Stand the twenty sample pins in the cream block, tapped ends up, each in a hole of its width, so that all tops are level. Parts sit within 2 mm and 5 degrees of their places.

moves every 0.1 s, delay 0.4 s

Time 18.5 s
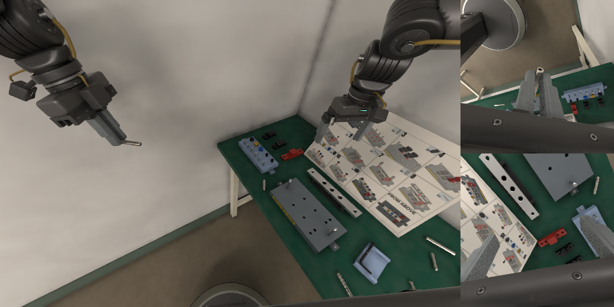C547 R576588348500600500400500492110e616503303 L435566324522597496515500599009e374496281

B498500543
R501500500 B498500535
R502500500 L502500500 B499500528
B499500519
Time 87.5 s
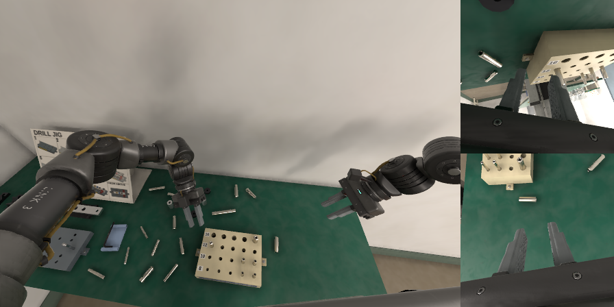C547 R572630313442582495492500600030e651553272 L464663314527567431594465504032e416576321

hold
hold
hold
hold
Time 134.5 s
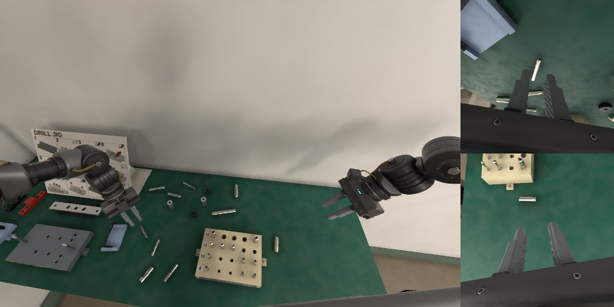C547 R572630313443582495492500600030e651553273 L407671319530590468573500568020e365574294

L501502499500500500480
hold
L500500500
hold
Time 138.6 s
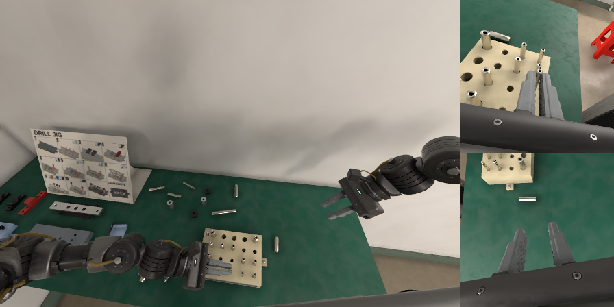C547 R572630313443582495492500600030e651553273 L497657278590544496496499400007e373612274

L500506500
L500506500
L499505500
L500506500
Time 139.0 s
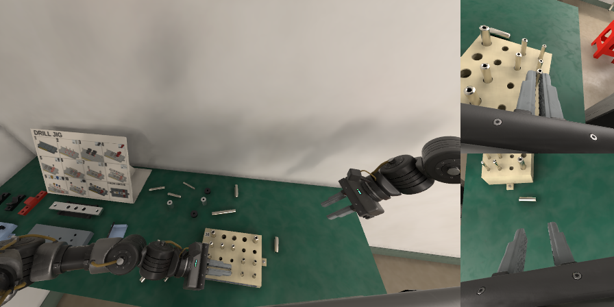C547 R572630313443582495492500600030e651553273 L497659279590544496496499400007e374613273

L500506500
L500506500
L499506500
L500506500
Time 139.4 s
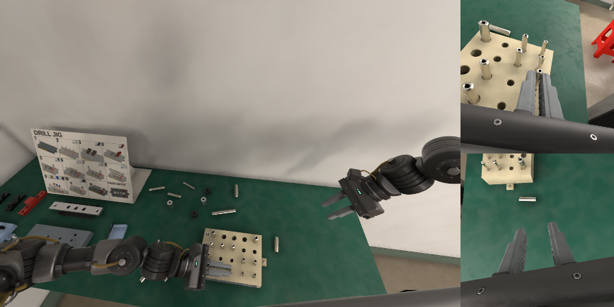C547 R572630313443582495492500600030e651553273 L497662279590544496496500400007e374614273

hold
L500501500
hold
hold
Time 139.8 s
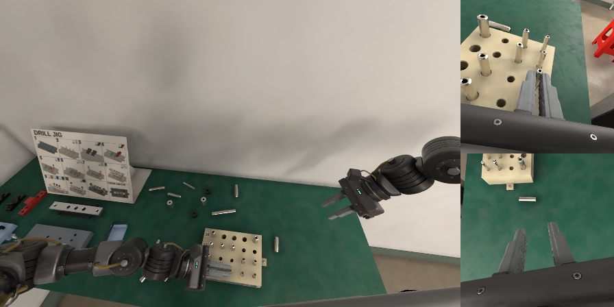C547 R572630313443582495492500600030e651553273 L497664279590544496496499400007e375615272

L499501500501500501510
L499501500501500501507
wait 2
L497495500
L493487500
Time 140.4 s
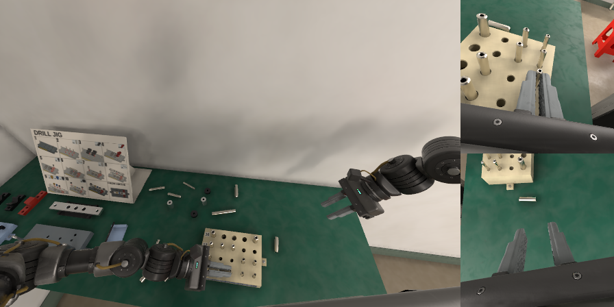C547 R572630313443582495492500600030e651553273 L497665279590544497496500400007e375615272

L485482500504501501500
L478483498511503502500e479481496
L470487496524506505500e474479488
L463493495537509508500e470480477
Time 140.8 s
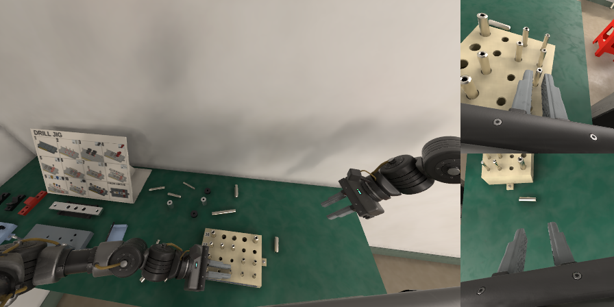C547 R572630313443582495492500600030e651553272 L496664278590544497496500400014e375615271

L458497494546513512522
L457501494549515515500
L458503495549517518500
L457506494547518521500
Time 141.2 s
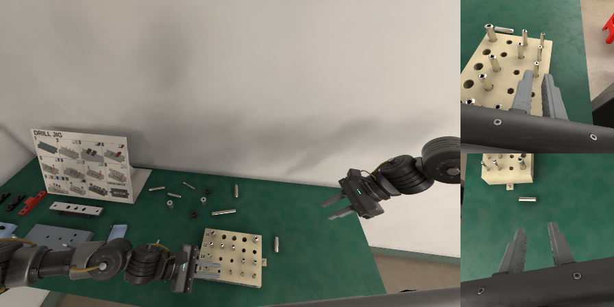C547 R572630313443582495492500600030e651553272 L489658278588547500492515401014e367609269

L457506494545519523500
L456507493544520525500
L454508493542521527500
L452509492540522529500
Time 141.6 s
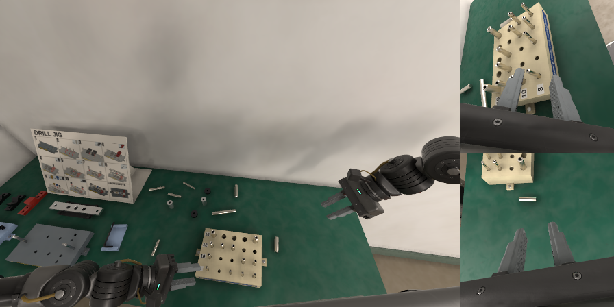C547 R572630313443582495492500600030e652553273 L470658276578559520463570439036e355601256

L451509493538523531500
L448509492536523533500e492481472
L445509491532522534500
L445508490527519532500
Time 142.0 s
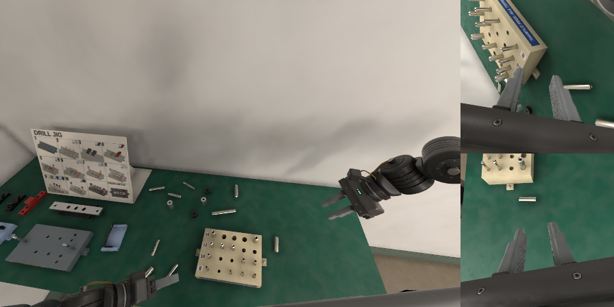C547 R572630313443582495492500600030e651553273 L452661273563567538428569498036e348595238

L452506491519515524500
L464504493511508514500
L477502497
L490501498
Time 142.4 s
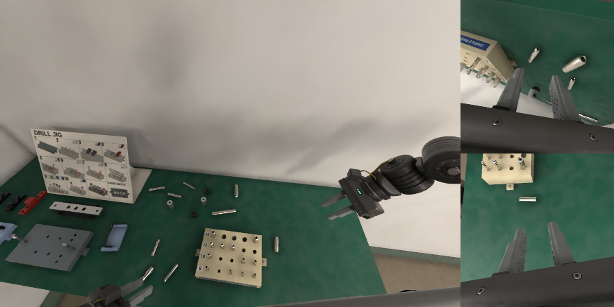C547 R572630313443582495492500600030e651553273 L434664270549571551414529542036e344586227

L498500500500500500500
hold
hold
L507513510500500500492
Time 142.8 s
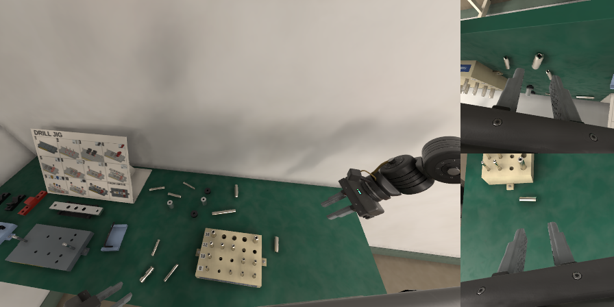C547 R572630313443582495492500600030e652553273 L418666267540571558417500556036e342578223

L514524519
L517528523501500499500
L514523519
L509517513
L506510508
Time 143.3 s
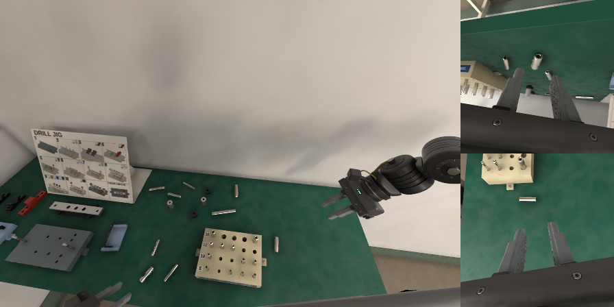C547 R572630313443582495492500600030e651553273 L419667268540571558417500557030e342579223

L503505503
L501502502499500500472
hold
L500500500500500500500
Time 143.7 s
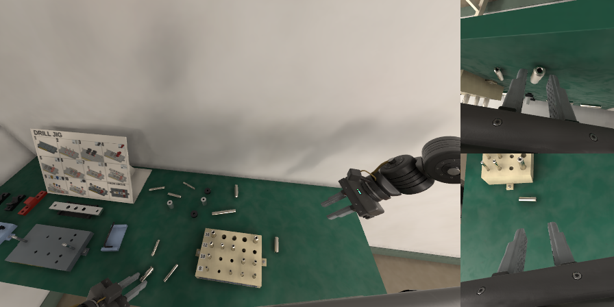C547 R572630313443582495492500600030e652553272 L425677275540570559417500557028e346591226

hold
hold
hold
L503487502
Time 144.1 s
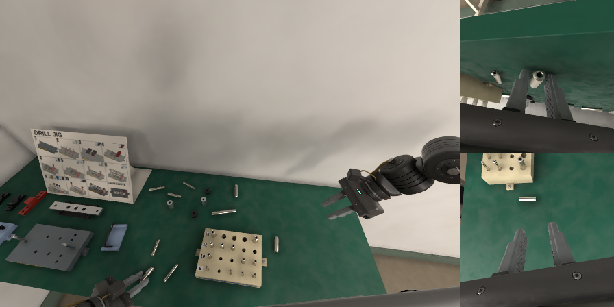C547 R572630313443582495492500600030e651553273 L425678277540571558417500556015e347592227

L508474505498499499500
L518461509492495494500
L529457512486491487500
L536460514480487482500
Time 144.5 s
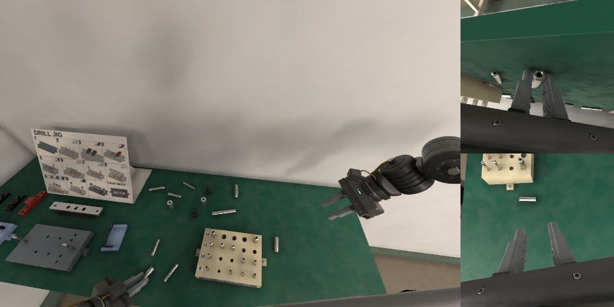C547 R572630313443582495492500600030e651553273 L425678276540570559417500556015e347592227

L538467514477485481500e501497539
L533476513478486484500
L524485509483489488500
L518492506486492491500e505493544
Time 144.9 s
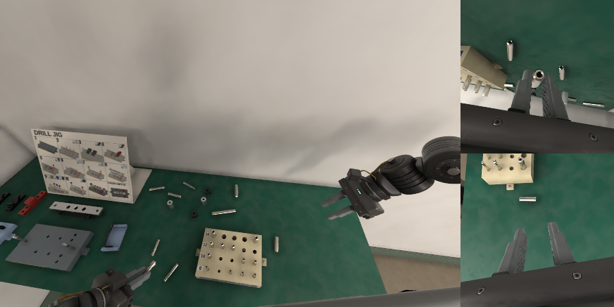C547 R572630313443582495492500600030e652553273 L430667279541572555415508553015e345588230

L516494505488493493500e506486553
L514494507489494494500e509481557
L514494506489494494500e511480552
L515494506489493494500e514481550
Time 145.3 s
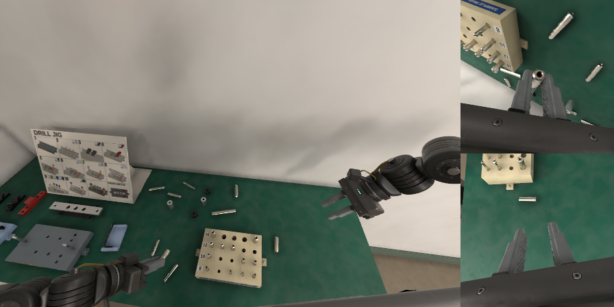C547 R572630313443582495492500600030e651553272 L444655284550576542413542527015e345588244

L522492507484490492500e522479558
L529491510477486490500e531476565
L535490513472483489500e538472568
L539491515468481490500e545471565
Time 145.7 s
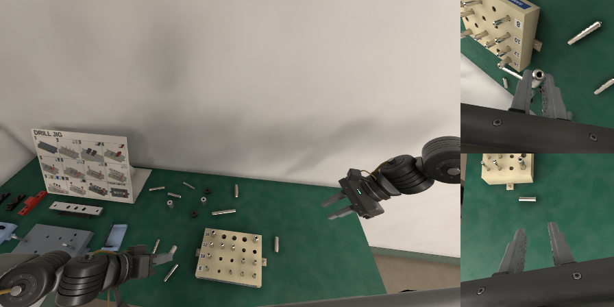C547 R572630313443582495492500600030e652553272 L450652287553577535416553512015e349582264

L543493515465479490500e544482552
L546495516461477492500e543492542
L548498517459476493500e542498535
L548501518458477496500e545498533
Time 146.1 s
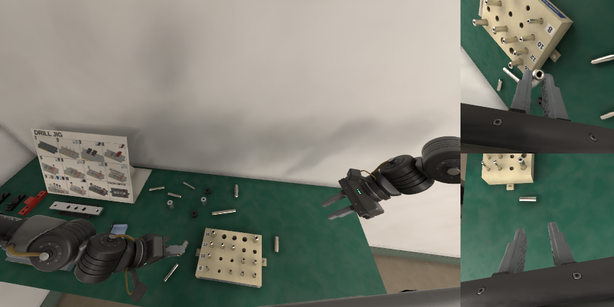C547 R572630313443582495492500600030e652553273 L461649290558578523424563481015e359573288

L548506518459477498500e546504528
L546513518463480500500e544512522
L540519515470484501500
L527521510482491501500
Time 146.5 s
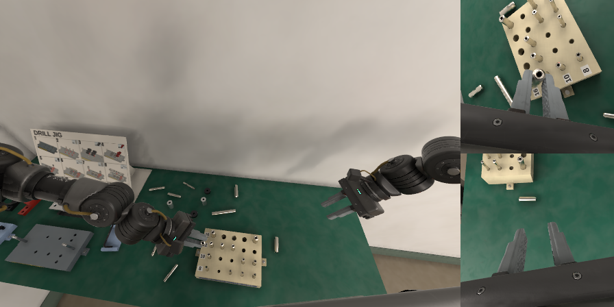C547 R572630313443582495492500600030e651553272 L476647296563577505441552438015e376568306

L514520506
L504513502
hold
hold
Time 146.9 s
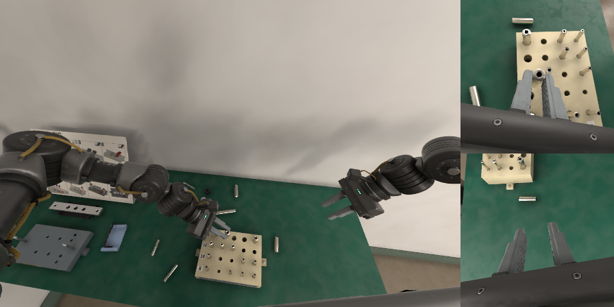C547 R572630313443582495492500600030e651553272 L496652304567572481467506406015e394572315

hold
hold
L501501500
L501503500
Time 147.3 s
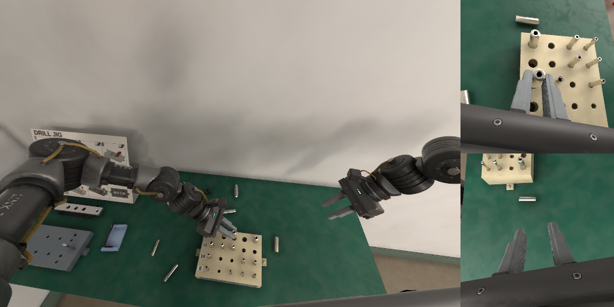C547 R572630313443582495492500600030e651553273 L500658305567571479470500405015e399577316

L501505500499500499500
L500505500
L500505501
L500505500
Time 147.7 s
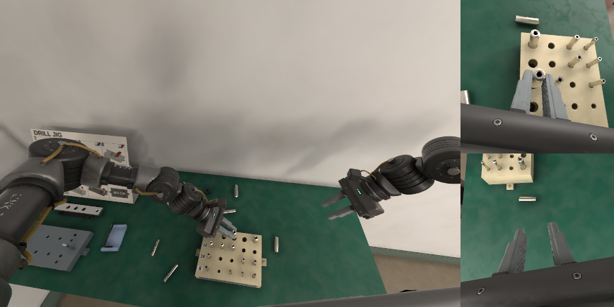C547 R572630313443582495492500600030e651553272 L500658305567571479470500405015e399577316

L500506499
L500506499
L500506500
L500507500
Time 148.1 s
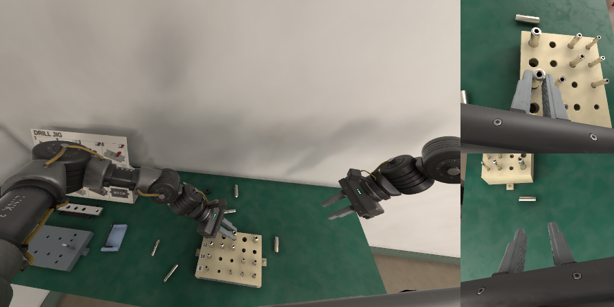C547 R572630313443582495492500600030e651553272 L500660305568570478470499405015e399579315

L500505500
L500505500
L500504500
hold
